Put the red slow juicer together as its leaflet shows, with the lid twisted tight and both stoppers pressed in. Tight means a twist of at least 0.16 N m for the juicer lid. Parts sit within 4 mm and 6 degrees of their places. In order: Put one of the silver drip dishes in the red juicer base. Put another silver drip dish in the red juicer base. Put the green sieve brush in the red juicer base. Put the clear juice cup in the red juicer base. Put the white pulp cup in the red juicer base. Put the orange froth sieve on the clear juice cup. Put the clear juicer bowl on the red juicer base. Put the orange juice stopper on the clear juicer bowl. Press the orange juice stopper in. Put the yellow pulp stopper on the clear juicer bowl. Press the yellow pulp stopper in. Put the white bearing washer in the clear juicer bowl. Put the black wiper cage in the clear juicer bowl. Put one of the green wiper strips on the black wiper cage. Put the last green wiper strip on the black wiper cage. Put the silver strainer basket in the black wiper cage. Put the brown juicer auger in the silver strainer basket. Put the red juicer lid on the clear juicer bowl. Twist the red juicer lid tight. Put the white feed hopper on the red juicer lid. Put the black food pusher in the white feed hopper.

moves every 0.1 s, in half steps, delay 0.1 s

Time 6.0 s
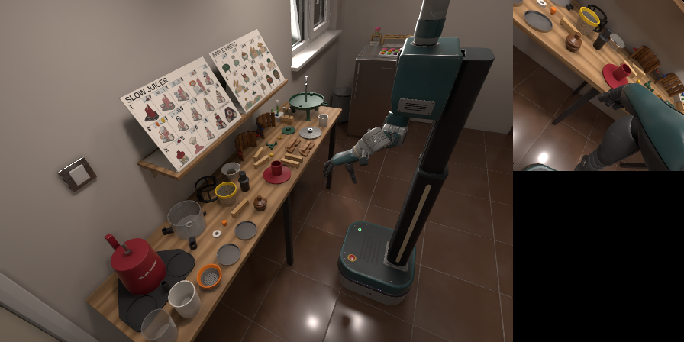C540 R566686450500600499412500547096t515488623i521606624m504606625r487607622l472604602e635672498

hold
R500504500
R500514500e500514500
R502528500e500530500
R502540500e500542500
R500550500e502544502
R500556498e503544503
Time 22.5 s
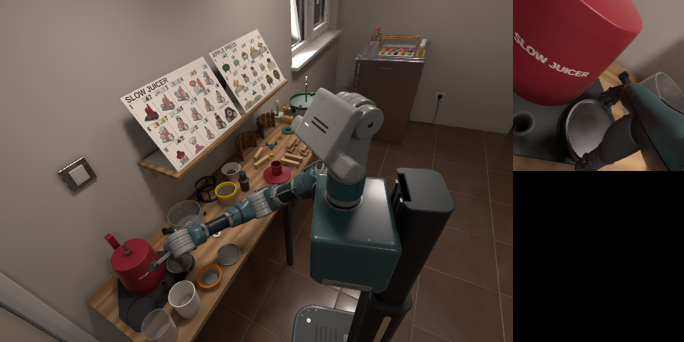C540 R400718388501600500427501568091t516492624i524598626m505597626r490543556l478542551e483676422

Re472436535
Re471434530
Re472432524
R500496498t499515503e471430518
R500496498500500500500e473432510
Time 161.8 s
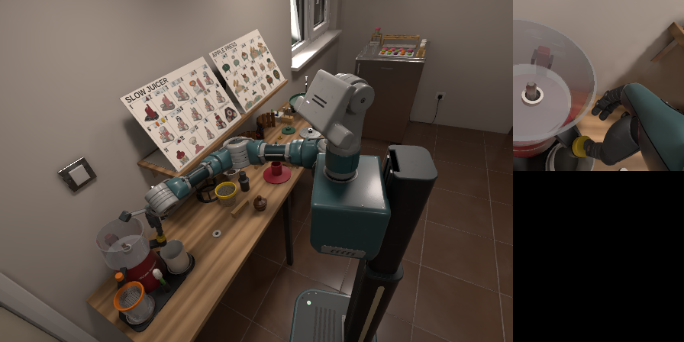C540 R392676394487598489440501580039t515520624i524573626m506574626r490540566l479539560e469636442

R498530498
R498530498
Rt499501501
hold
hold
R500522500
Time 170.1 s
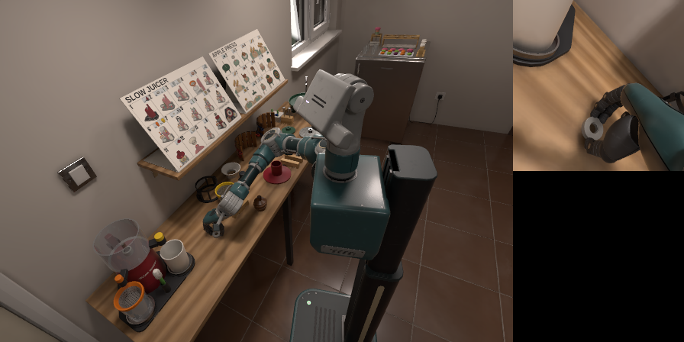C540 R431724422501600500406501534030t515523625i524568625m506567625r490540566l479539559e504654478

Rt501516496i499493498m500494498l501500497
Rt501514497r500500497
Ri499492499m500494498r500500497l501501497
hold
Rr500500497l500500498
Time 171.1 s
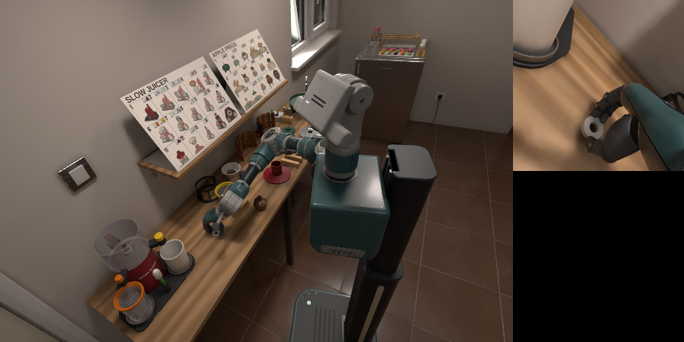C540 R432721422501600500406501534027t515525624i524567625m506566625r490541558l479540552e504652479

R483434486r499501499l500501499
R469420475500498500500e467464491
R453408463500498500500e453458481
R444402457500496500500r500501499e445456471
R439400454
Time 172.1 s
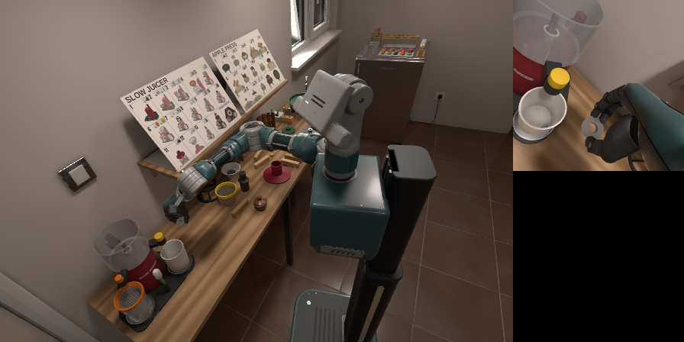C540 R406676404501600500405501530027t515525624i524567625m506566625r490543556l478541551e480633463

R433406452502496502500e451446436
R431410450
R424416446500498502500
R419428441500496502500
R412446435
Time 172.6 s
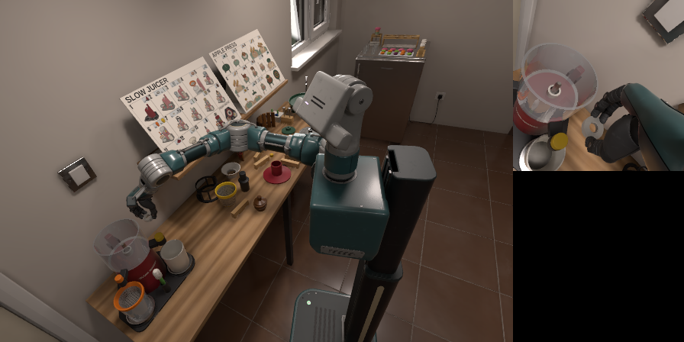C540 R387654391501600500404501528027t515525624i524567625m506566625r490543556l478541551e469620443

R409464430500496502500e463464373
R419502439500496500500e474476379
R439540454502496502500e483502404
R466564476
R488566491
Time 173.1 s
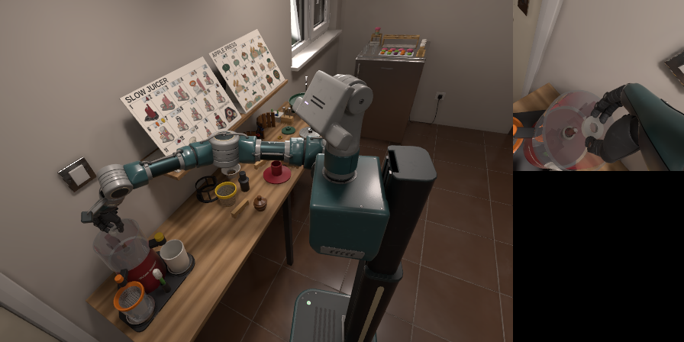C540 R369657377501600500403501524027t515525624i524567625m506566625r490543556l478541551e463617418

R500556502
R503542503
R504524501
hold
hold
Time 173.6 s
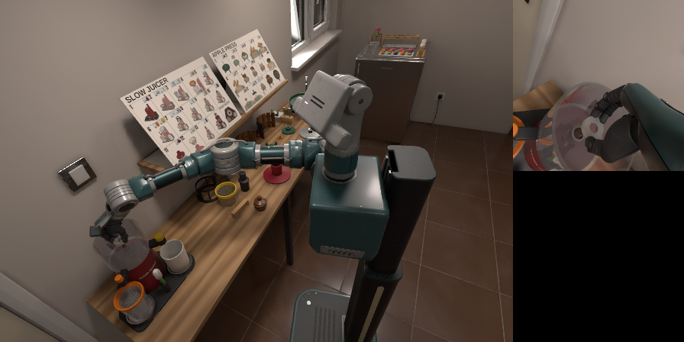C540 R368666378500600500403500524027t515525624i524567625m506566625r490543556l478541551e462622419

R502500498
hold
R502504500
R504506501498500500500t500513497m500495499
R504510501
R504510501
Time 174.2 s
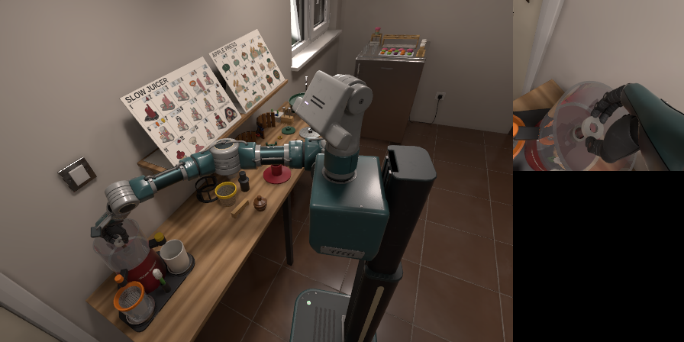C540 R369667378500600499403500524027t514525624i524567625m506566625r490543556l478541551e462623420

R502510500
R502510498
R502510498
R502510498
R502510498
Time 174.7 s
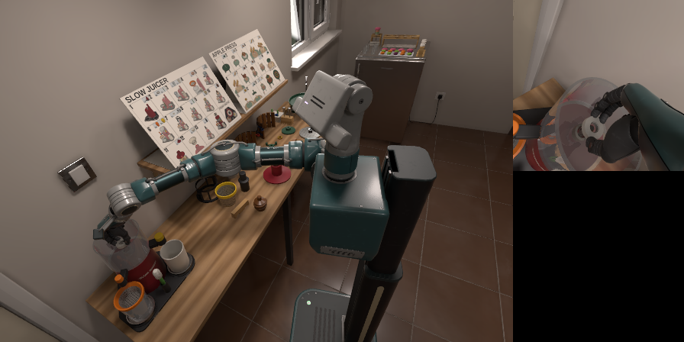C540 R368670378500600499403500524027t513525624i524567625m506566625r490543556l478541551e462625420

R502510498
R504510499
R504510499
R502510500
R502510498
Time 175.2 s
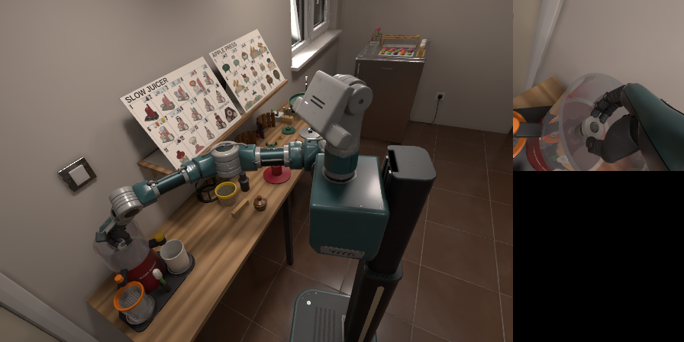C540 R369673378500600499403500525027t513525624i524567625m506566625r490543556l478541551e462627420

R502510498
R502510498t503513497
R502510498
R504510499
R504510499
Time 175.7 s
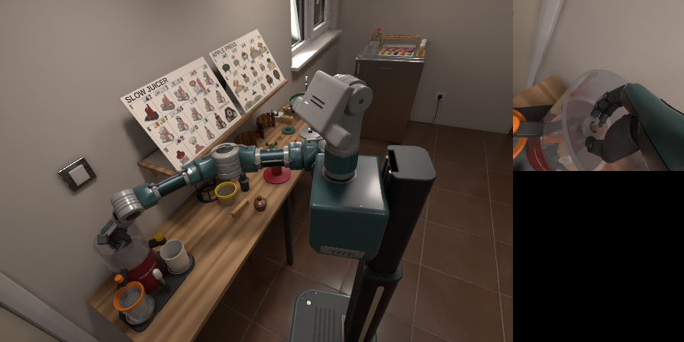C540 R369676378500600499403501524027t515525624i524567625m506566625r490543556l478541551e462628420

R502510500
R502510498
R502510498
hold
R502498498
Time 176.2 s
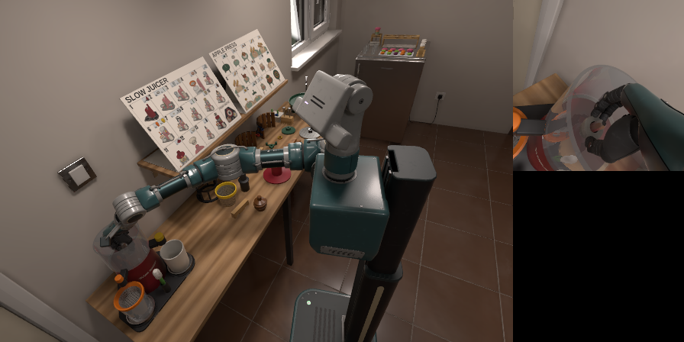C540 R369678378500600499403500524027t515525624i524567625m506566625r490543556l478541551e463629420

hold
R502500498
hold
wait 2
Rt500512497
R502498498t500506499i500497499m500498499
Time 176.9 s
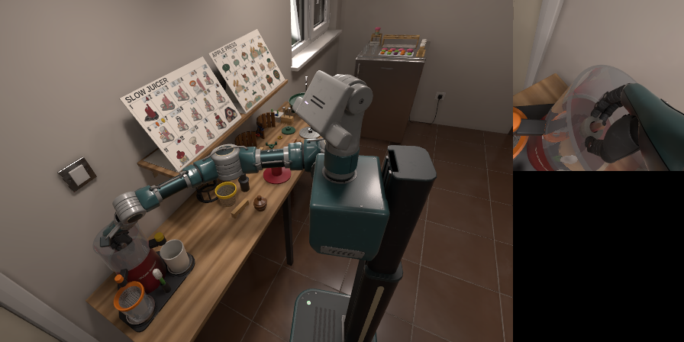C540 R369678378500600499403500525027t515525624i524567625m506566625r490543556l478541551e463629420

Rt501500500i500501500m500501500
Rt500499500
R502496498t500498500i500502500m500501500
Rt500498500i500502500m500502500
Rt500497500i500503500m500503500
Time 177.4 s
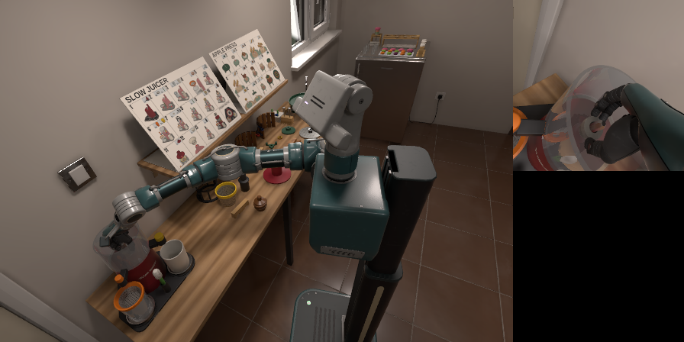C540 R369678378500600499403500525032t515522624i524570625m506568625r490543556l478541551e463629420

Rt500496500i500505500m500507500r500498503l500499503
Rr500498506
Rr500498506l501498504
Rr500500502l501499504
Rr500500502l501499504
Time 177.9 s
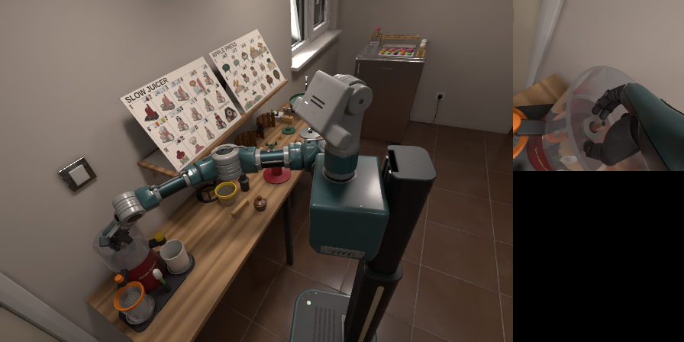C540 R369678378500600499403500525042t515519624i524575625m506575625r490540562l479539556e463629420

Rr500500502l500500503
R504498501
Rr500500502l500500501
Rr500500502
hold
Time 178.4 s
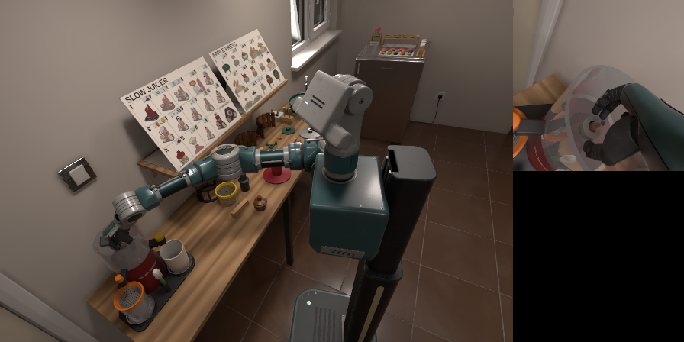C540 R369677378500600499403500525042t515518624i524575625m506575625r490540566l479539559e463629420

hold
R502482498
R502462498
R502440498
R504430499
R502420498
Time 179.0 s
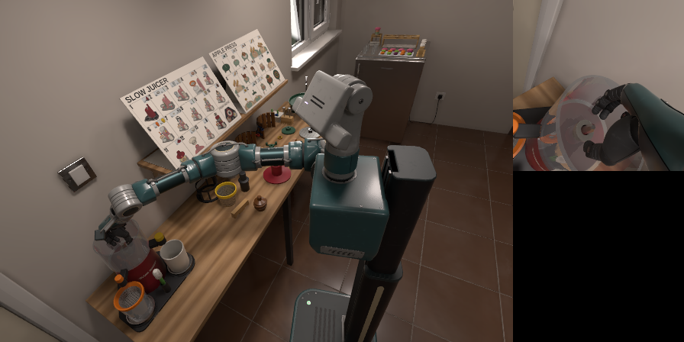C540 R369667378500600499403500525042t515518624i524575625m506575625r490540566l479539559e462624420

R502422498
R502448498
hold
hold
hold
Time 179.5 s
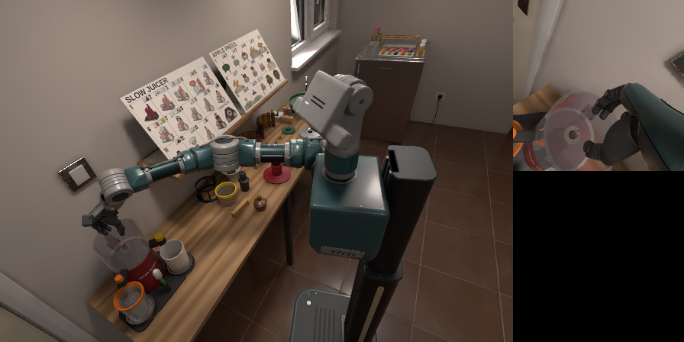C540 R368657378500600499403500524042t515518624i524575625m506575625r490540566l479539559e463619418

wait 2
Rt500497500i500505501m500502500r500500501
Rt500488501i499515502m499510501r500499514l501498505
Rt500477501i498521501m499520502r498511539l501501526
Rt501475499i497524498m498525501r495544552l497524546
Rt501482497m498520499r496566537l492559538
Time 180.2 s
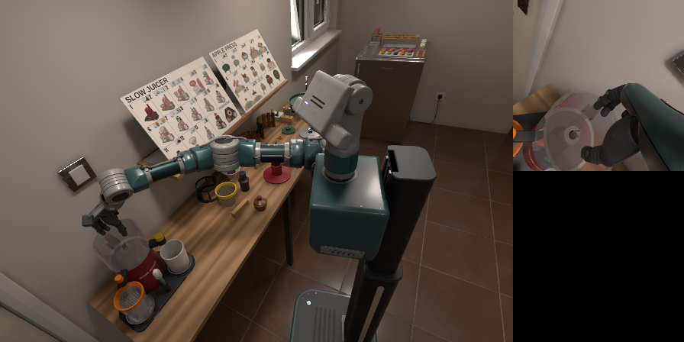C540 R369657378500600499403500525077t515500626i523594627m506591627r489544596l480537578e463619418

Rr500548514l492561514
Rr502525500l497534497
Rr501509499l500514494
Rl500506497
hold
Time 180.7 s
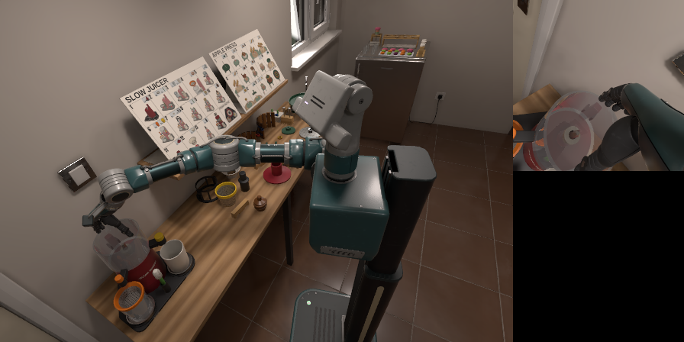C540 R369657378500600499403500525096t515488623i521605624m504606626r487606622l472602604e463619418

hold
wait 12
R507482504502500502500t499505502i500497501m500499500r500499500l500499500
R510468508501500504500t499512501i500489501m500494499r500493500l501495503e504476517
R511472507t500515501i500484501m500489499r500488500l501492504e500488510
R506488501i500488500m500488500r500489500e498516498
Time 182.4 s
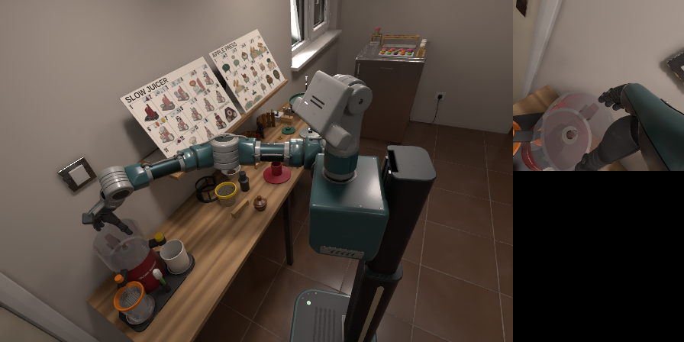C540 R369653380498600500403498525090t515494624i521597626m504602625r487602622l472601604e463616421

Ri500489500m500487500r500489500l500493503e495538487
Ri500489500m500488500r500489500l500493503e495536485
Rt499502498i500495500m500488500r500489500l500492502e497536485
R507500504t499508499i500495500m500489500r500489500l500488501e497532493
R526498528503502505500t500511500i500491500m500488500r500488500l500488500e505524542
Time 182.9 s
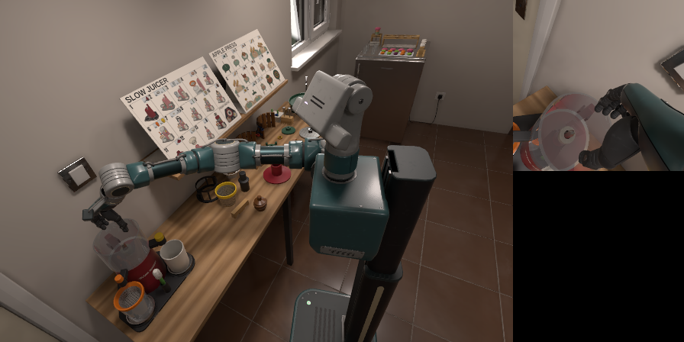C540 R370652380498600499403499525061t515506624i521581625m504582625r487583622l473588609e462625419

R547502558504504509500t500512500i500488500m500488500r500488500l500489500e518526594
R569518585504504511500t500511500i500488500m500488500r500487500l500488500e531540626
R580542592504502509500t500510500i500495500m500495500r500494500l500489500
R582566582504500509500t500510500i500495500m500496500r500496499l500495500
R581584567506498510500t500501500l500497500
